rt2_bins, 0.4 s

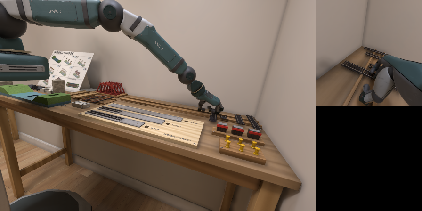R 597 -591 15, 47 7 -88, 13 -99 0, 23, tips 16 20 106, 17 73 107, 6 44 74. Base. Camera -130 -705 226, 84 47 -27, 51 -86 8

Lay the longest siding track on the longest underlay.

0 128 123 133 128 128 128 195 128 128 128 128 128 128 128 128 128 128 128 128
